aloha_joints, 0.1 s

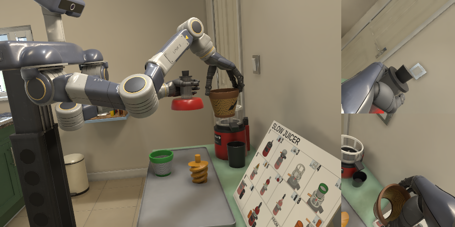R joints 13 84 -52 70 53 -90 22, 619 -44 372, -1 0 -100, 93 36 -1, 96, tips 15 -11 123, 21 105 124, 4 104 125, -13 100 122, -28 100 104. L joints -90 66 98 119 -16 -5 39, 537 176 387, 99 -17 0, -17 -98 -4, 5, tips 14 -28 121, 18 -51 123, 4 -45 121, -12 -50 122, -30 -52 107. Torso joints 594. Base. Camera 504 -1004 502, -8 98 -20, 99 6 -10
[-1.562, 1.155, 1.717, 2.083, -0.280, -0.082, 0.686, 0.05, 0.014, -0.028, 0.121, 0.018, -0.051, 0.123, 0.004, -0.045, 0.121, -0.012, -0.050, 0.122, -0.030, -0.052, 0.107, 0.233, 1.472, -0.904, 1.222, 0.924, -1.563, 0.388, 1.00, 0.015, -0.011, 0.123, 0.021, 0.105, 0.124, 0.004, 0.104, 0.125, -0.013, 0.100, 0.122, -0.028, 0.100, 0.104, 0.594, 0.000, 0.000, 0.000]

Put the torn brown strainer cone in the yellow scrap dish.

[-1.562, 1.159, 1.716, 2.086, -0.282, -0.085, 0.683, 0.00, 0.012, -0.050, 0.116, 0.020, -0.037, 0.117, 0.004, -0.045, 0.121, -0.012, -0.050, 0.122, -0.028, -0.049, 0.106, 0.233, 1.472, -0.904, 1.223, 0.924, -1.564, 0.388, 0.90, 0.015, 0.020, 0.126, 0.020, 0.088, 0.128, 0.004, 0.092, 0.126, -0.012, 0.097, 0.123, -0.028, 0.100, 0.105, 0.594, 0.004, -0.054, 0.004]
